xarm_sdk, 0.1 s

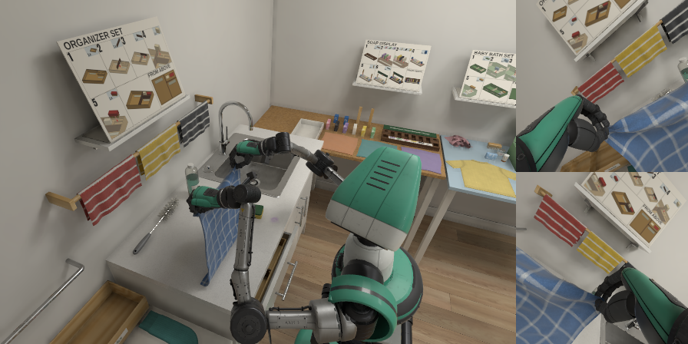R 570 -143 494, 42 0 -91, 91 -1 42, 0, tips 16 43 122, 23 56 124, 6 54 124, -10 43 56, -22 42 51. L 577 129 497, 41 0 -91, -91 0 -41, 0, tips 16 -43 122, 23 -55 124, 6 -53 123, -11 -43 56, -22 -42 51. Base. Camera 153 718 1164, 29 -75 -59, -93 -36 1
right.set_servo_cartesian([570.4, -143.4, 493.8, 155.0, 0.0, 89.4])
right.set_gripper_position(0)
right.move_thumb(16.4, 43.3, 122.1)
right.move_index(23.0, 56.3, 124.4)
right.move_middle(6.4, 54.2, 123.7)
right.move_ring(-10.4, 43.0, 55.7)
right.move_little(-21.9, 42.2, 50.7)
left.set_servo_cartesian([576.8, 129.5, 497.1, -155.6, 0.1, -90.1])
left.set_gripper_position(0)
left.move_thumb(15.9, -42.9, 121.9)
left.move_index(22.8, -55.1, 124.3)
left.move_middle(5.7, -52.8, 123.0)
left.move_ring(-10.5, -42.6, 55.7)
left.move_little(-21.9, -41.7, 50.5)
base.move(0.0, 0.0, 0.0)

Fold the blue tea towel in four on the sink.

right.set_servo_cartesian([570.3, -143.5, 493.9, 155.0, 0.0, 89.4])
right.move_thumb(16.4, 52.4, 118.7)
right.move_index(21.9, 50.2, 122.2)
right.move_middle(6.0, 49.5, 121.5)
right.move_ring(-10.6, 43.4, 55.5)
right.move_little(-21.4, 42.2, 50.6)
left.set_servo_cartesian([576.7, 129.5, 497.2, -155.6, 0.0, -90.1])
left.move_thumb(16.8, -52.7, 117.9)
left.move_index(21.8, -49.4, 122.2)
left.move_middle(5.5, -49.7, 121.4)
left.move_ring(-10.8, -42.9, 55.4)
left.move_little(-21.5, -41.7, 50.5)
